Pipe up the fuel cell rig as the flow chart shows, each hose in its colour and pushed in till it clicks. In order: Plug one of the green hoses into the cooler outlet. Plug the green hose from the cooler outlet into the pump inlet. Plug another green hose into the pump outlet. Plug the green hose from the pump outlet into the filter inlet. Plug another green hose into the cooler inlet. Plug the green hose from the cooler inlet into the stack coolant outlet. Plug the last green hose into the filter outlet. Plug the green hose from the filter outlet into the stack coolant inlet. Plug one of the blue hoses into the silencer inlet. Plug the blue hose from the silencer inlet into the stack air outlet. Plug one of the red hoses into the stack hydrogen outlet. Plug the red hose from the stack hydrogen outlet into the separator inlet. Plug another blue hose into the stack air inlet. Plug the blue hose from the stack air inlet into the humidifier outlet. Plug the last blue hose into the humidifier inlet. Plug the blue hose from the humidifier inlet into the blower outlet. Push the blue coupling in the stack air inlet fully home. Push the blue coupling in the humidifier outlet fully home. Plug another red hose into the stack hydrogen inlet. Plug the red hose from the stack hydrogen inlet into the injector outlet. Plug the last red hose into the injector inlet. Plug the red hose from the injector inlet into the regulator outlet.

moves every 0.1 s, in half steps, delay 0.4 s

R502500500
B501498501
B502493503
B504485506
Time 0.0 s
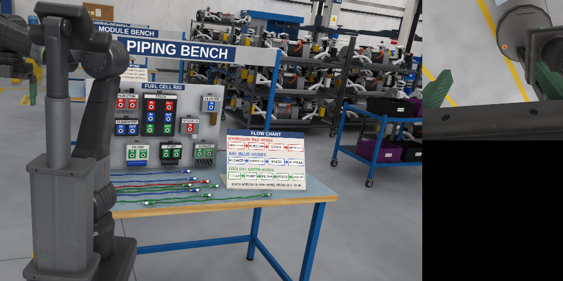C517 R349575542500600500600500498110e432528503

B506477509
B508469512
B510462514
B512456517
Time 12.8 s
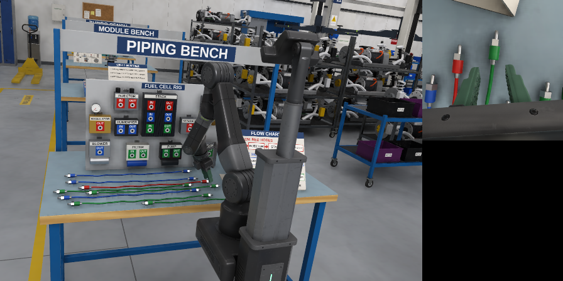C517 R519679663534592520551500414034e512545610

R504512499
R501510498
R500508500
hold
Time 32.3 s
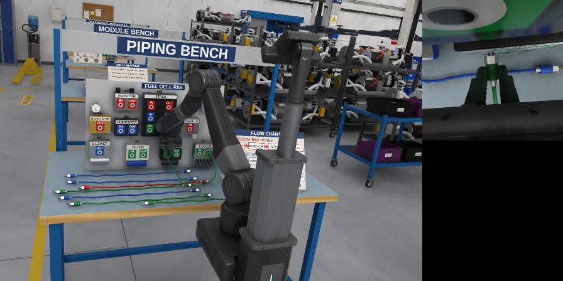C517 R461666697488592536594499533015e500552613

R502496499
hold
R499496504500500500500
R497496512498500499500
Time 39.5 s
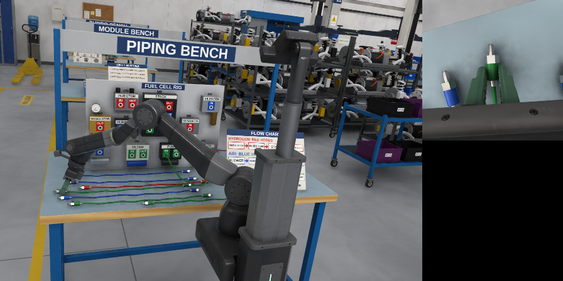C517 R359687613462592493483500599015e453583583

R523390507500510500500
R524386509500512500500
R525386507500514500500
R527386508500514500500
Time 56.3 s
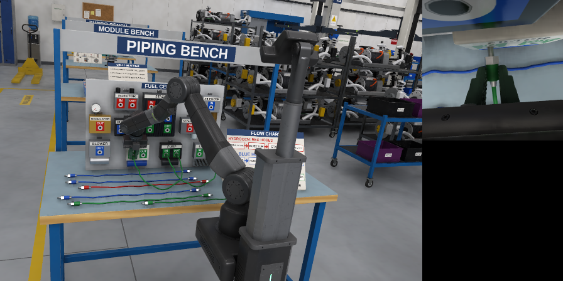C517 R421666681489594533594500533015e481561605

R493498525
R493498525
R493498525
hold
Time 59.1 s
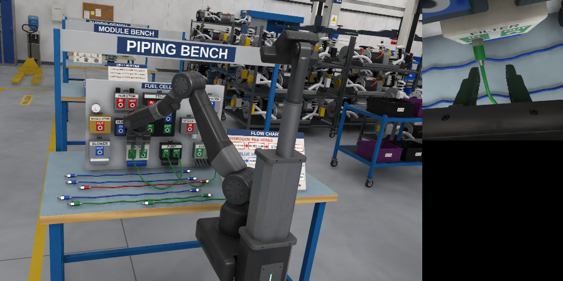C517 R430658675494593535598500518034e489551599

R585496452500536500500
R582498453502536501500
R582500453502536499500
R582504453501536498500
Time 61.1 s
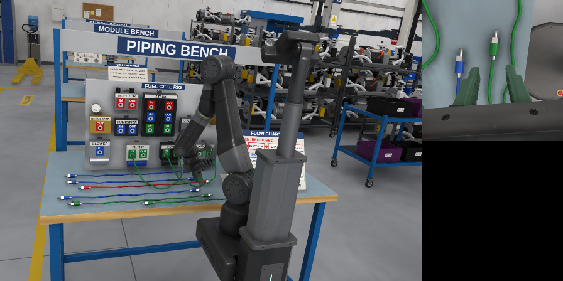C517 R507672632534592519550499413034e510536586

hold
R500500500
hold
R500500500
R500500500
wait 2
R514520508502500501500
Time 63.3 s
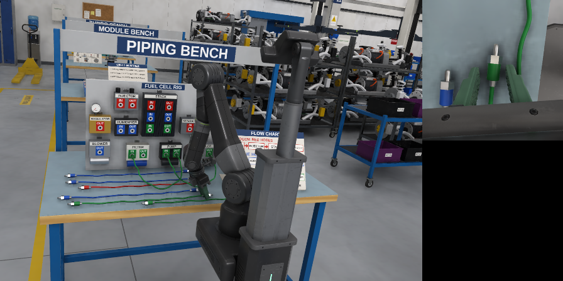C517 R514687637534592520550500413034e502545602

hold
hold
hold
hold
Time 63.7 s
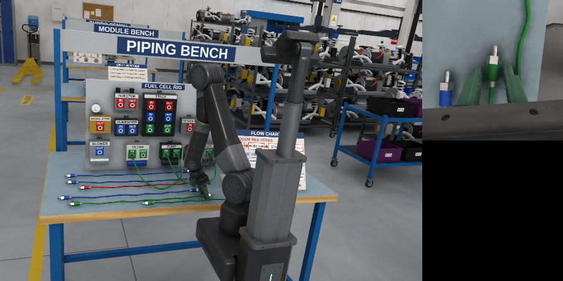C517 R514687637534592519549500413016e502545602

R496470505502496501500
R488438513502490501500
R474420526500480500500
R462418539500470500500
R452418551500466500500
R450420556500466500500
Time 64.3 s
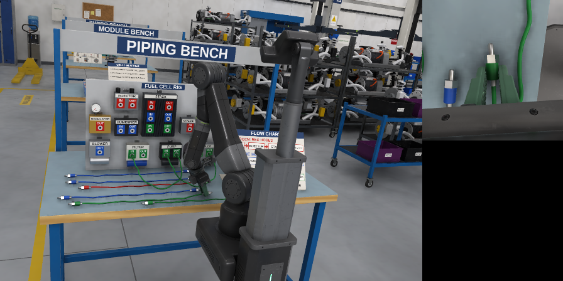C517 R513681638533592521552501415015e506541597

R449424560500466500500
R449428562500466500500
R448432566500466500500
R445436569502464501500
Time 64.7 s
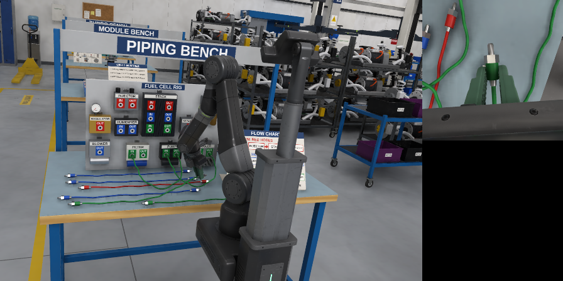C517 R503664648527592528571501429015e515535587

R446438572502464501500
R448440572500466500500
R450442573500464500500
R456450573502464501500
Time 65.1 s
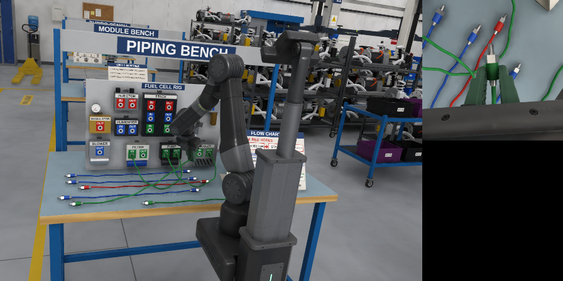C517 R491649662519592534586501449015e518534586

R485478566502464501500
R518510559500464500500
R545536555500464500500
R560552553502466501500
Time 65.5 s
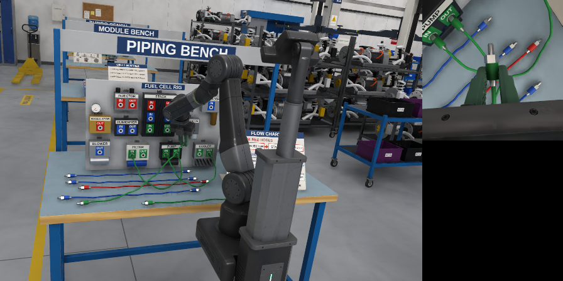C517 R481637678510592538596501473015e517535590

R567560551502466501500
R568564547500466500500
R567566542500468500500
R564568537501470498500
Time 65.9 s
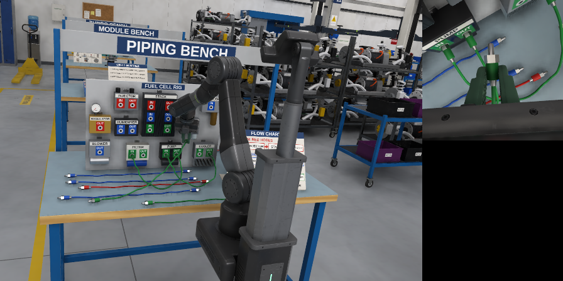C517 R488643690500592539600501499015e518538598

R554562530501472498500
R542552527500478500500
R524532526500486500500
R507516527500492500500
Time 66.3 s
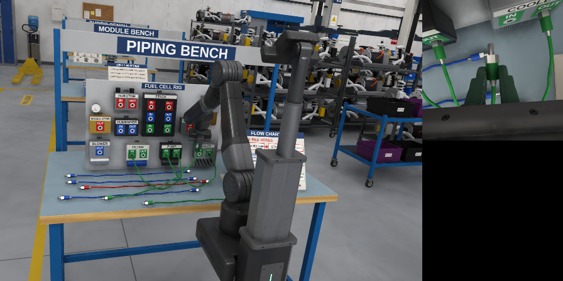C517 R501658700490592538597501523015e521542610

R499504516
R501500504
hold
hold
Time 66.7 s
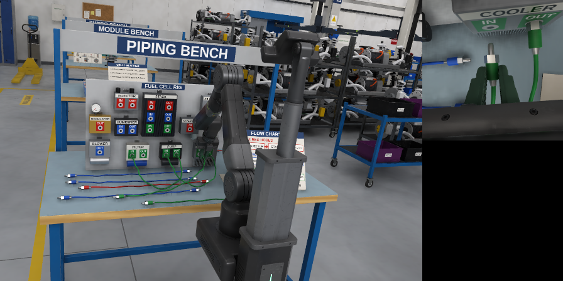C517 R507666706486592536594501534015e523547619

hold
hold
hold
R499498496
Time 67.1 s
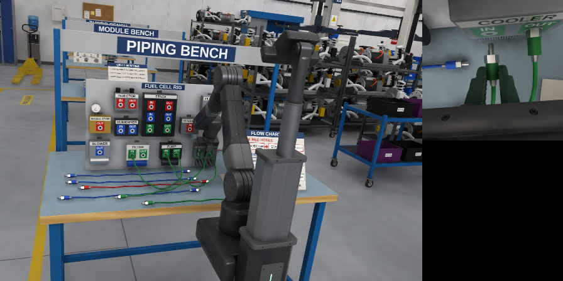C517 R507666707486592536594501534015e523548619

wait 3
R498500508502498501500
R496500515
R496500515502498501500
R496498513
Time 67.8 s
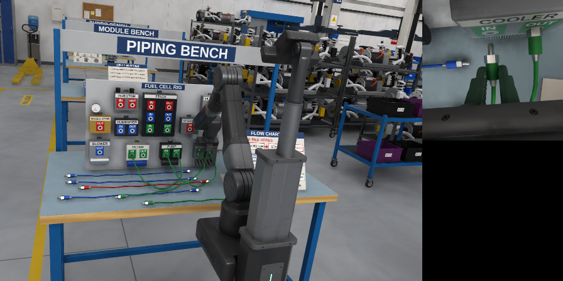C517 R507666707486592536594501534015e523548619

R497498512
R497498512
hold
R498498506
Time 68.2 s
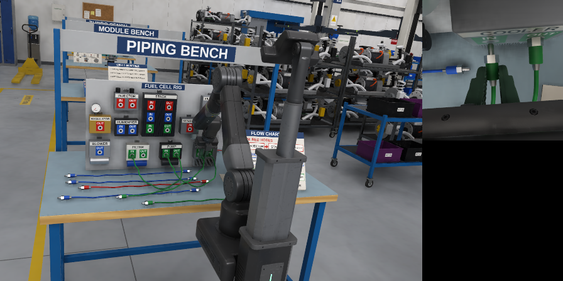C517 R506667710485592537593501536015e522549621

hold
hold
R495500511504500501500
R493500519
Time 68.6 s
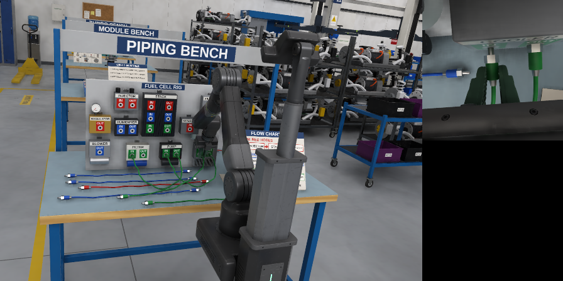C517 R506666711485592536593501536015e522550622

R491500522504500501500
R490500528
R490500526
hold
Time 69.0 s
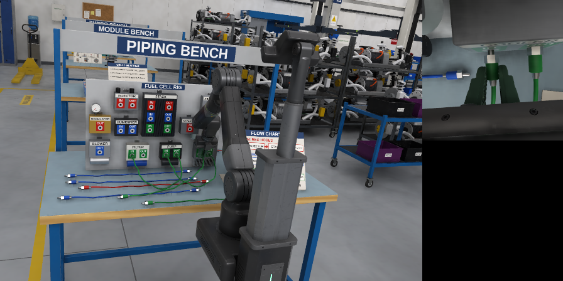C517 R505667712485592537593501536015e522550623

hold
R498498508504500501500
R501498496500500500500
R502498494
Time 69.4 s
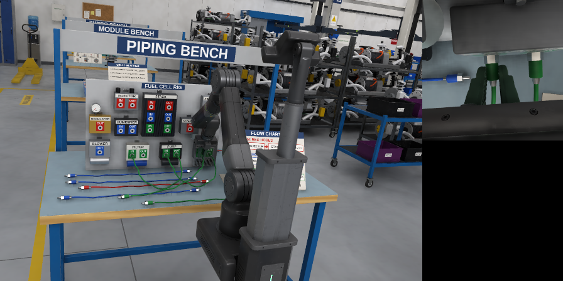C517 R505667714485592536593501535015e521551624

R502498494
hold
hold
R501498498
R499498502500500500515
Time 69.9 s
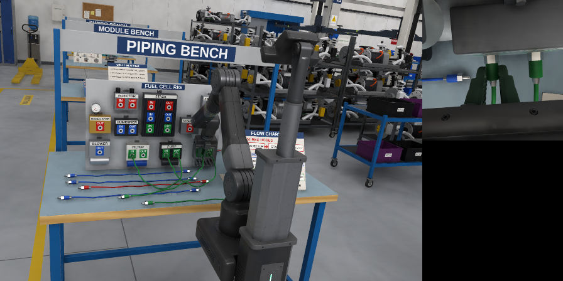C517 R505666714486592536594501535015e521551623

hold
hold
hold
hold
hold
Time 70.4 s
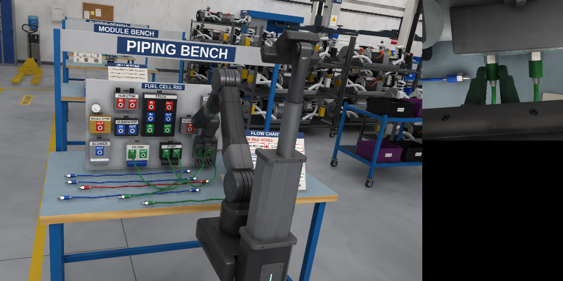C517 R505666714486592536594501535015e521551623

hold
hold
R502474486500498500500
R500452471502494501500
R486450448502482501500
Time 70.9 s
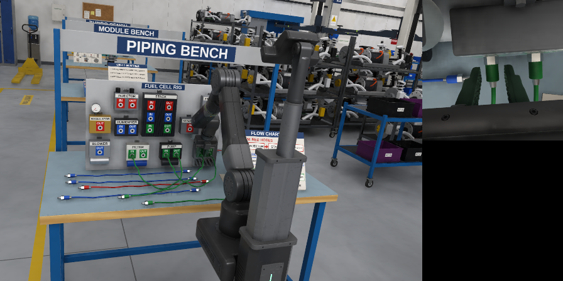C517 R505666714486592536594501535030e521551624

R470466433500470500500
R459480428501462498500
R453490426500460500500
R451494423500460500500
R450496421500462500500
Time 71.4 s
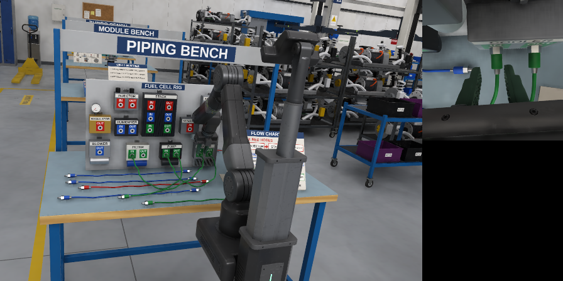C517 R503658706482592535590501544030e523544614

R448496420500462500500
R448496420499460502500
R450498421499460502500
R450496421499460502500
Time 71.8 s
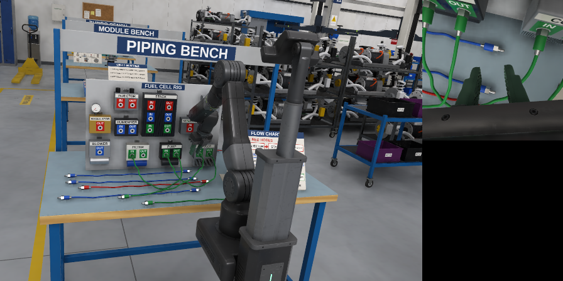C517 R493656691473592530574500568030e523539605

R450498421500460500500
R449498423500460500500
R449498423499460502500
R449500423499460502500
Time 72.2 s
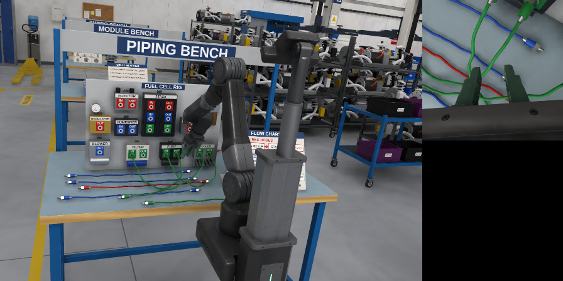C517 R482656674466592521551500586030e522537597

R449500423499460502500
R449500423499462502500
R448504422499462502500
R447508424499460502500
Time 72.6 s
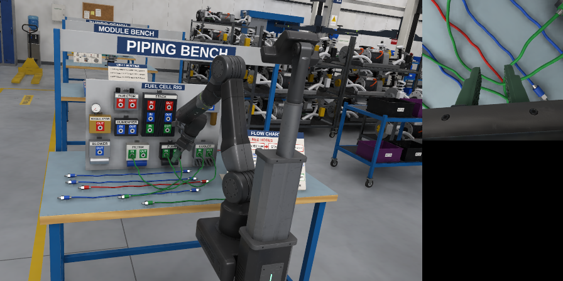C517 R471656658461591510524500597030e520535592

R446512428499460502500
R447516432499460502500
R445522438499460502500
R443530446499460502500
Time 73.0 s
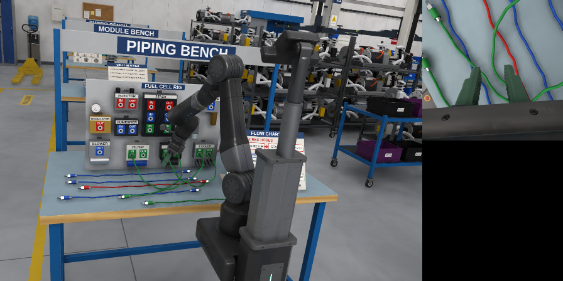C517 R459657641459591499495499600030e516535588

R442538454498462501500
R448542464498466499500
R461542476500476500500
R477540485499486502500
